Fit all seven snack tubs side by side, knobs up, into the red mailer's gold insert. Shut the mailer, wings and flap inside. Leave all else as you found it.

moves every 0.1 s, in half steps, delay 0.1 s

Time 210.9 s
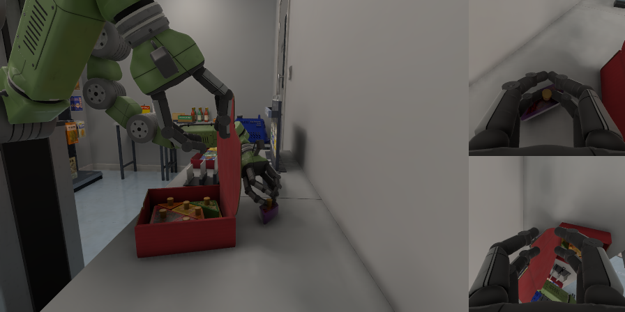C513 R489514346544585530415550483024t518480646i518520647m482520647r482480646e407507356 L524566412539555427412500453000t518509646i518494646m482486647r482515647e422526466

Li500488501
Lt500504500
Lt500501500i500498500
hold
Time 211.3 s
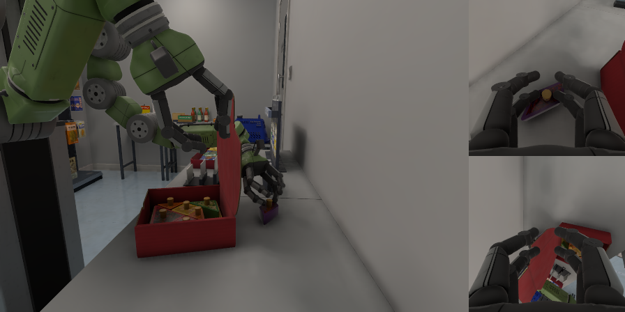C513 R489514346544585530415550483024t518480646i518520647m482520647r482480646e407507356 L524566412539555427412500453023t518520647i518481647m482481647r482520647e422526466

L498490500
L498474500
L500456498502504502500
L503444495507514503500
L505454493511522504500
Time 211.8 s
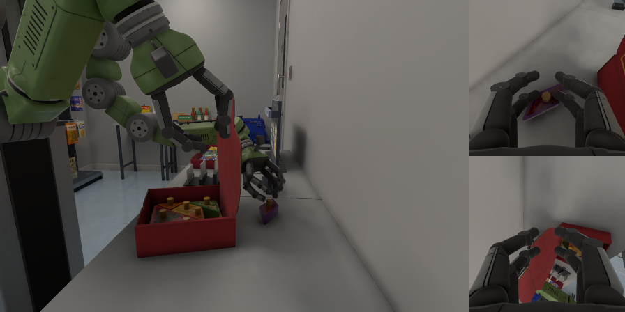C513 R489514346544585530415550483024t518480646i518520647m482520647r482480646e407507356 L524561412539556427411500454024t518520647i518480647m482480647r482520647e423525465

L506484491511522504500
L503508493511518506500
L497520505511514504500
L492516512507510503500
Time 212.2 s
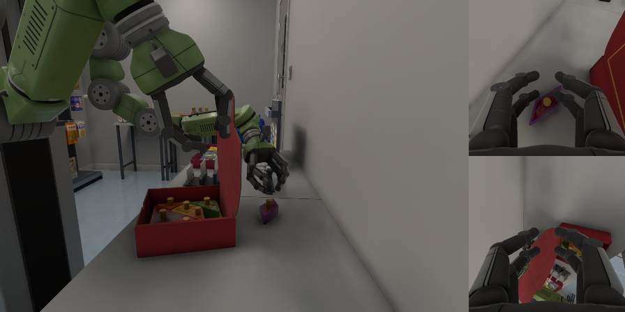C513 R490514346544585530415550483024t518480646i518520647m482520647r482480646e407507356 L525557410526563427406500467024t518520647i518480647m482480647r482520647e431520464

hold
hold
hold
hold
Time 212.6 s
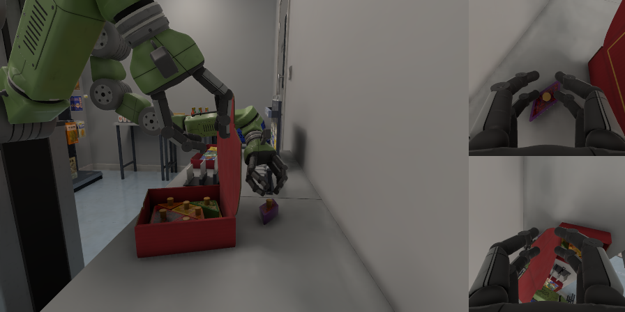C513 R489514346544585530415550483024t518480646i518520647m482520647r482480646e407507356 L524559412522565427404500471024t518520647i518480647m482480647r482520647e433519465

hold
hold
L498500500
L500502500
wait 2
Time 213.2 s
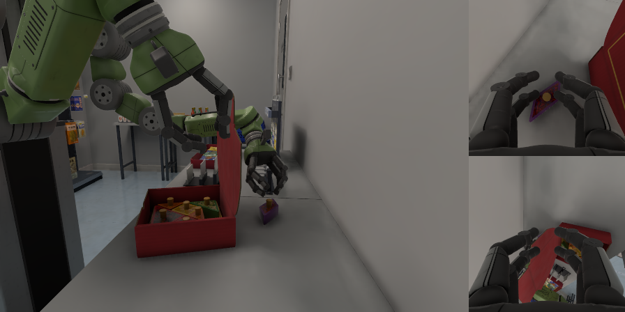C513 R489514346544585530415550483024t518480646i518520647m482520647r482480646e407507356 L524560412522565427404500471024t518520647i518480647m482480647r482520647e433519464

L498498500
L496500501
L496510501
L496524501
L496530501
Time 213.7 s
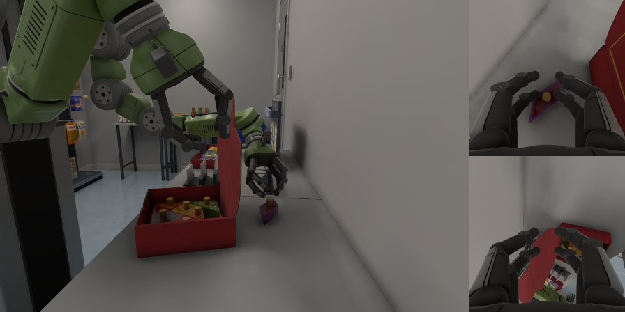C513 R489514346544585530415550483024t518480646i518520647m482520647r482480646e407507356 L524561412522565427404500471024t518520647i518480647m482480647r482520647e433520465

L496528501502500500500
L498516500
hold
hold
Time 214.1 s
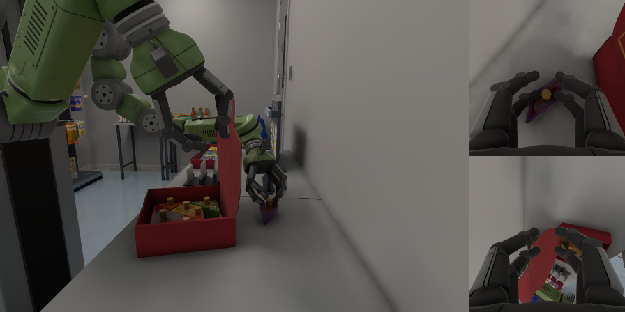C513 R489514346544585530415550483024t518480646i518520647m482520647r482480646e407507356 L523566412522566428404500471024t518520647i518480647m482480647r482520647e433521464

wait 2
Lt500498500i500502500m500502500r500498500
Lt500495500i500505500m500505500r500495500
Lt500495500m500505500
Lt500495500i500505500m500505500r500495500
Lt500495500i500505500m500505500r500495500
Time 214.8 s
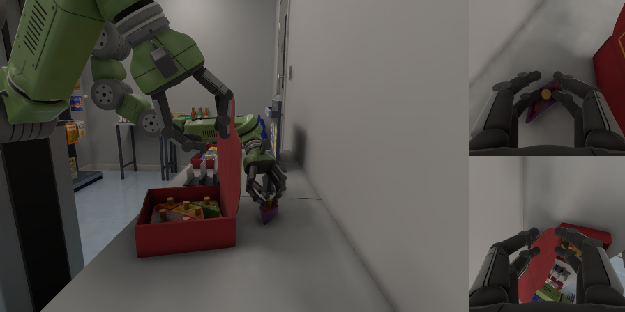C513 R489514346544585530415550483024t518480646i518520647m482520647r482480646e407507356 L523566412522566428404500471017t518516647i518483647m482483647r482517647e433521464

Lt500495500i500505500m500506500r500495500
Lt500495500i500505500m500500499r500500499
Lt500495500i500505500m500500499r500500499
Lt500495500i500505500
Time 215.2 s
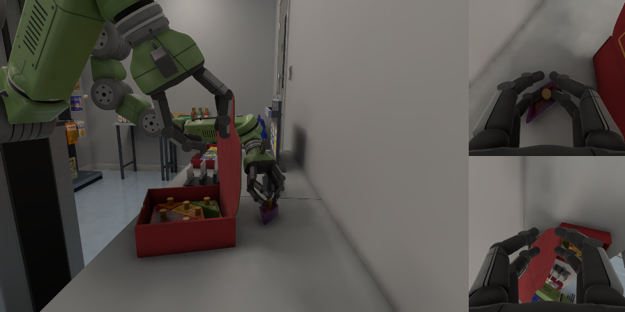C513 R489514346544585530415550483024t518480646i518520647m482520647r482480646e407507356 L523566412522566428404500471006t518510647i518489647m482485648r482515648e433521464

Lt500495500i500505500
Lt500499499i500503499m500504499r500496499
Lt500496497i500507496m500509497r500491497
Lt500498498i500504497m500506498r500494498
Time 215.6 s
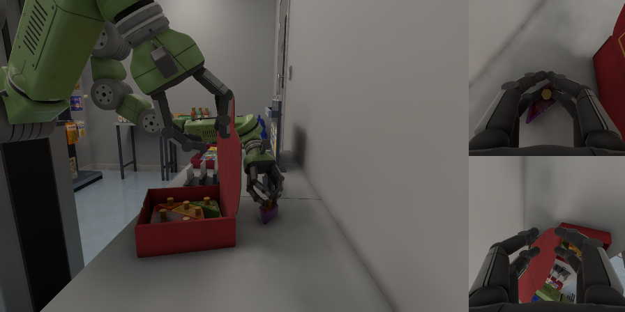C513 R489514346544585530415550483024t518480646i518520647m482520647r482480646e407507356 L523566412522566428404500471000t518506647i518492647m482484647r482516647e433521464

L505484503
L517468505
L547466511
L575476518
